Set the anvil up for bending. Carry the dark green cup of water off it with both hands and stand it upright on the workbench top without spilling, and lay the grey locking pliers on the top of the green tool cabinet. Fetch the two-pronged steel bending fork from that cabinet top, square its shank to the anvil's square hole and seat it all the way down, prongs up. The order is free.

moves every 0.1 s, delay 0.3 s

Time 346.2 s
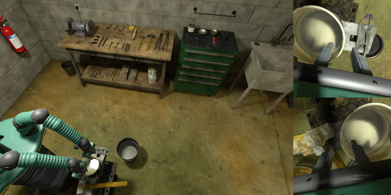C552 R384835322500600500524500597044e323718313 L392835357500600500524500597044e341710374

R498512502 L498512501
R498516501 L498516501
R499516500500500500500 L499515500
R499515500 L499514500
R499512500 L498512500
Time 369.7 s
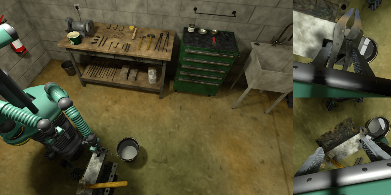C552 R353779360500600500550500586092e281682377 L394859378500600500514500599049e357734415

L504453534501513500500
L505458542501516501500
L505462545500518501500
L505464546500519500500
L505464546501519500500
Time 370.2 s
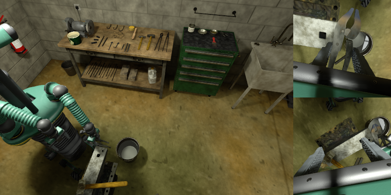C552 R352779360500600500550500586092e281682377 L396834389501600500528500596049e353713426

L505463547501519500500
L505463547500519500500
L505464546500519500500
L505464546501519500500
L505463546501519500500
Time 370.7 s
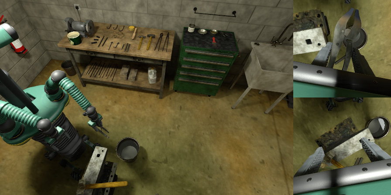C552 R352779360500600500550500586092e281682377 L399816413501600499559500581049e350697445

L505463545500519500500
L505464545500519500500
L504464546501519500500
L504464545501519500500
L505464544500519500500
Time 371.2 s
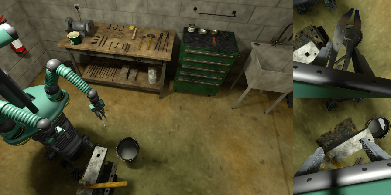C552 R353779360500600500550500586092e281682377 L402798437500600499583500556049e342687461

L505466541500517500500
L503473533501514500500
L502480523501510499500
L500488512
L499494504500501500500
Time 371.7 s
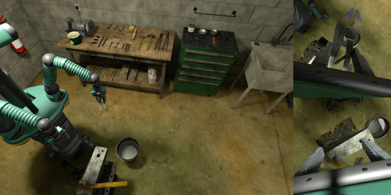C552 R353779360500600500550500586092e281682377 L405782459500600499597500526049e334682470

hold
hold
hold
hold
hold
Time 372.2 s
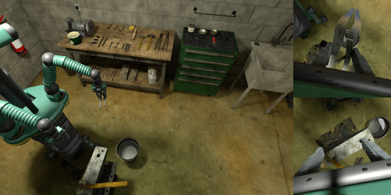C552 R353779360500600500550500586092e281682377 L405778464500600500598500520049e332682471

L497496498
hold
hold
hold
hold
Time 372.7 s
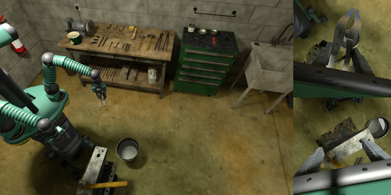C552 R353779360500600500550500586092e281682377 L405778464500600500598500520049e332682471

B500504501
B501510502
B502517503
B502525504
B502532505
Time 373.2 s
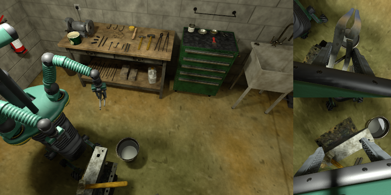C552 R353779361500600500550500586092e282682378 L405778464500600500598500520049e332682471

B503538507
L500499504 B503543508
B504549509
B504554509
B504558510
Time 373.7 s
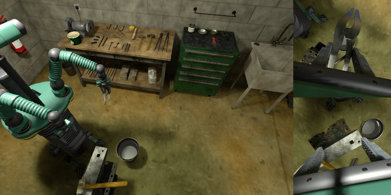C552 R364779376500600500548500587092e291682390 L414778480500600500598500522049e340682485

B504562511
B505565512
B505568513
B505570513
B505572513
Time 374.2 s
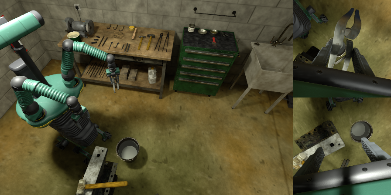C552 R383779406500600500545500589092e309682416 L429778512500600500597500526049e354682512

B506572513
B506572513
B505571513
B505569512
B505566512
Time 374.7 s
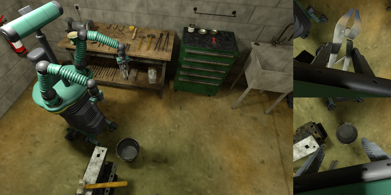C552 R406779445500600500541500591092e332682450 L447778553500600500595500530049e372682548

B504563512
B504560511
B504555510
B504550509
B504545508
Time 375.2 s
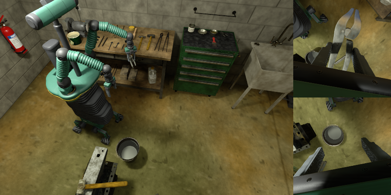C552 R426779482500600500536500593092e351682484 L462779592500600499594500535049e387682584

B503539507
B502533506
B502526505
B502519503
B501512502
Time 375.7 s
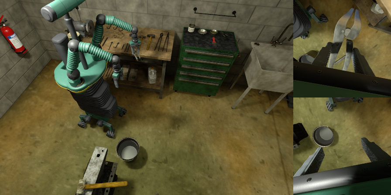C552 R439779508500600500533500594092e364682509 L471779619500600499593500538049e397682610

hold
B502501501
B505501501
B510502501
B514503501
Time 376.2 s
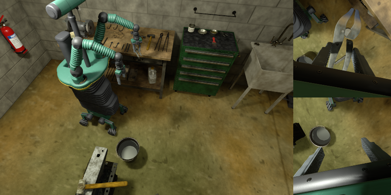C552 R442779515500600500533500595092e369682517 L473779626500600499592500538049e400682619

B518504501
B522505502
B526505502
B530505503
B534506503
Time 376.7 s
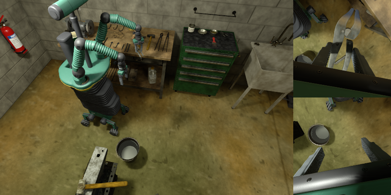C552 R449779514500600500532500595092e375682517 L480778626500600500592500539049e406682619

B537507503
B541508503
B544508504
B548509505
B551510505
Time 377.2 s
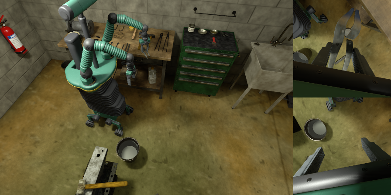C552 R468779513500600500531500595092e393682515 L497778625500600500592500540049e422682617

B554511505
B556511505
B559511505
B561512505
B564512506
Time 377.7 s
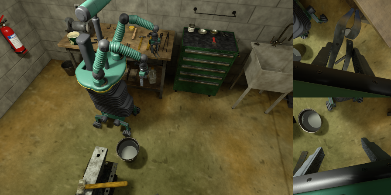C552 R497779511500600500529500596092e421682512 L524778624500600500591500542049e448682615

B566513506
B568513506
B569514506
B571514507
B572514507
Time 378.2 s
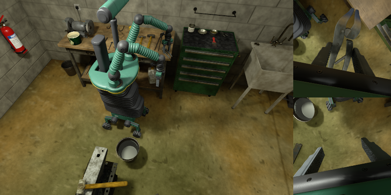C552 R533779510500600500527500596092e456682509 L558778623500600500590500543049e482682612

B573514506
B573514506
B574514507
B574514507
B574515507
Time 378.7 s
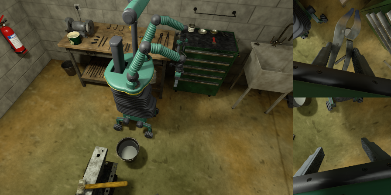C552 R574779510500600500525500597092e497682507 L596778623500600500589500546049e520682610

B574515507
B574514506
B573514506
B571514507
B570514507
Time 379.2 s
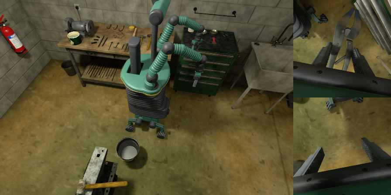C552 R616779510500600500522500597092e539682505 L636778624500600500588500548049e560682610

B569513506
B568513506
B566513506
B564513506
B561512505
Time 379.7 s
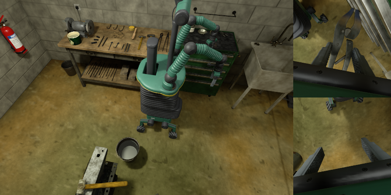C552 R657779512500600500520500598092e580682505 L673778626500600500587500550049e598682610

B559511505
B557511505
B554510505
B550510505
B547509504
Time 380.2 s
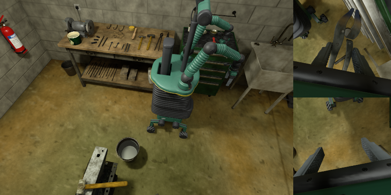C552 R692779514500600500518500598092e616682505 L706779629500600500585500552049e632682611

B544509504
B541508504
B537507503
B534506503
B530506503
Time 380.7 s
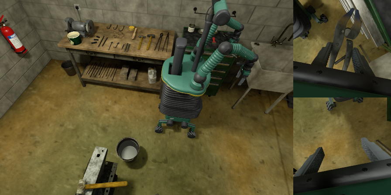C552 R720779516500600500516500599092e644682506 L732778631500600500585500553049e658682612

B526505502
B522504502
B518503502
B513503501
B509502501
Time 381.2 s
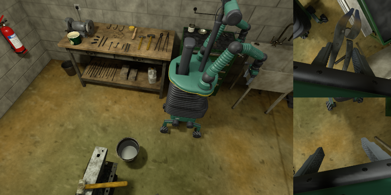C552 R737779518500600500515500599092e663682507 L748779633500600500584500554049e676682613

B505501501
B504501500
B507508500
B515518500
B524528501
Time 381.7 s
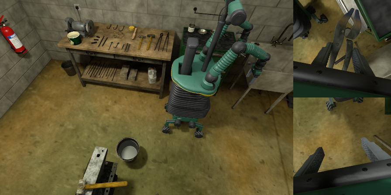C552 R743779519500600500515500599092e670682508 L753779634500600500584500555049e682682613

B532535501
B538541501
B541545502
B541545502
B539542501
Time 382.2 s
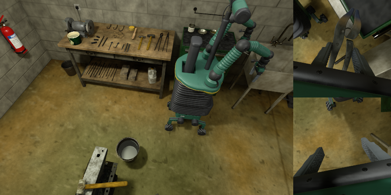C552 R756779529500600501515499599092e682682517 L767778644500600500584500555049e694682623

B535538501
B529531501
B521523501
B511513501
hold
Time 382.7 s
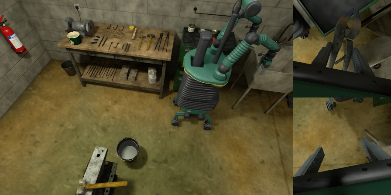C552 R781779551500600500514500599092e706682537 L791779666500600499583501555049e718682643

hold
hold
hold
hold
hold
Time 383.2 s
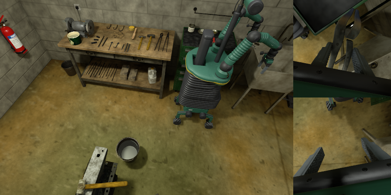C552 R785779554500600500514500599092e713681543 L794778669500600500583500555049e724681648

hold
hold
hold
hold
L490499505
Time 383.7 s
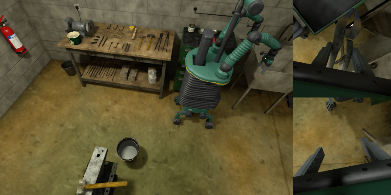C552 R785779555500600500514500599092e713682543 L795779670500600499583500555049e724682649

L480502514
L470505522
L462506527
L459507530500499500500
L458508531
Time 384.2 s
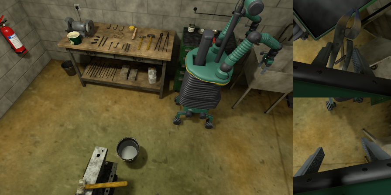C552 R785779554500600500514500599092e713682543 L790780674500600500583500555049e722681649

L457509531
L457508531
L458508531
L459509530
L465514525501499501500
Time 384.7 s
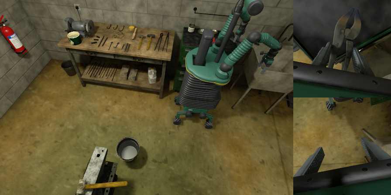C552 R785779554500600500514500599092e713682543 L769786690501600499583500556049e714679649

L473520519
R499499499 L485524510
L495524502
L499518498
L499510498
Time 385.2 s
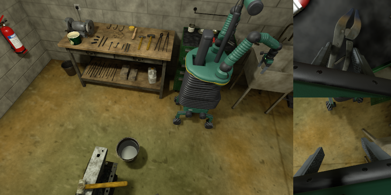C552 R785779554500600500514500599092e713682543 L751795703500600500582500557049e713680653

L499502498
hold
hold
hold
L499497499
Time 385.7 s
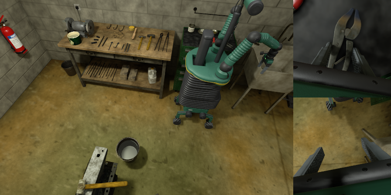C552 R785779554500600500514500599092e713682543 L751803704500600500582500557049e716681658

hold
hold
hold
L499498499500500500519
hold
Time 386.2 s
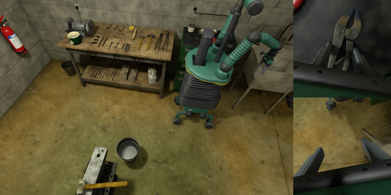C552 R785779555500600500514500599092e713682543 L751803704499600500582500557049e716681658

hold
hold
hold
hold
L499495500
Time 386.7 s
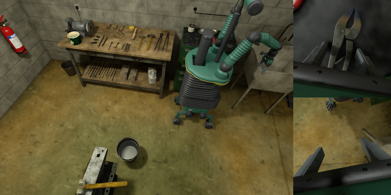C552 R785779554500600500514500599092e713682543 L751803703499600500583501556068e716681658

L499486500
L499477503502500500524
L500474513506501502500
L502478523510503505500
L504488531513503508500
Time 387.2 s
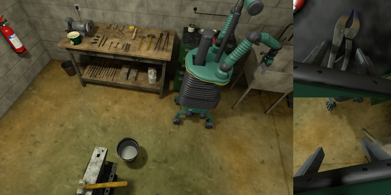C552 R785779555500600500514500599092e713682543 L751799704499600500583500557068e715681657

L504496535515503509500
L505499537516504509500
L505498537517504508500
L504497536517504508500
L504497535517504509500
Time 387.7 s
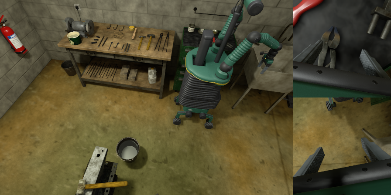C552 R785779554500600500514500599092e713682543 L753793718489597520585499552092e717681655

L504497535517504509500
L505497535516504509500
L505497534516504508500
L503497530514503507500
L502497523511502505500
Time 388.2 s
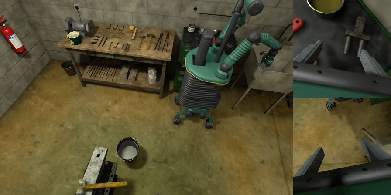C552 R785779554500600500514500599092e713682543 L756792737476584548589499546092e728686659

L501497515508502504500
hold
hold
hold
L499507499500500500496
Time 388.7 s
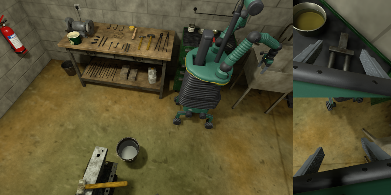C552 R785779555500600500514500599092e713682543 L758791750471571564591500542092e738692661

L500516499
L500520499
L500518499
L499510499
hold
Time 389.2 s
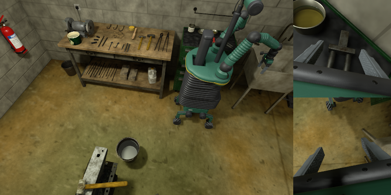C552 R785779554500600500514500599092e713682543 L758796750471571564591500542088e741694661

hold
L499498499501500500460
L499498499501500500460
L499498499500500500460
L499498499500500499460
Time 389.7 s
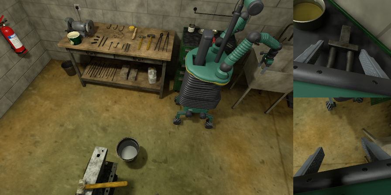C552 R785779554500600500514500599092e713682543 L758800750471571564591500542088e744696662

L499498499500500499490
L499498499500500500490
L499496499500500500490
L500486497
L501474492500499499500
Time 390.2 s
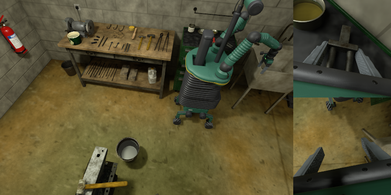C552 R785779554500600500514500599092e713682543 L758800750471571565591500542068e744696662

L504466478500497497500
L508464462499495494500
L511467451498494491500
L512472450497492490500
L513480461496490488500
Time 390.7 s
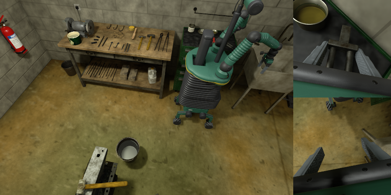C552 R785779555500600500514500599092e713682543 L760791744471572563590497544068e739691659

L513486475495489486500
L513490486495488485500
L512492492495488484500
L512492494496488484500
L512491494496488485500
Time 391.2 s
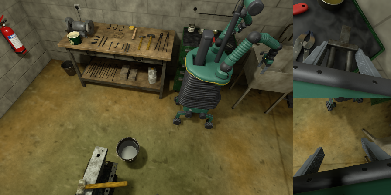C552 R785779554500600500514500599092e713682543 L767781725479582553579483559068e728683650

L512491494496488485500
L512492494496489485500
L512492494495489485500
L512491494495488484500
L512491494496488484500
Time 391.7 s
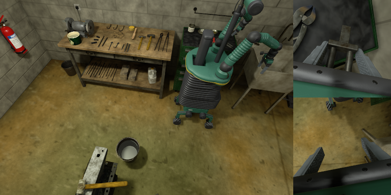C552 R785779555500600500514500599092e713682543 L774779723493591542557470576068e724682650

L511491494496488485500
L511490495495489485500
L512490495495489485500
L512490495496488485500
L512490494496488485500
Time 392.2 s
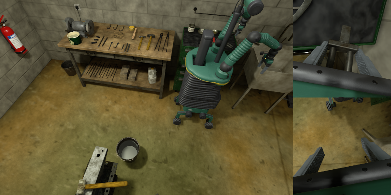C552 R785779555500600500514500599092e713682543 L781776720511594533530465589068e720680650

L511490494495489485500
L511490495495489485500
L511490496495488485500
L512490495495488485500
L512489495495488484500
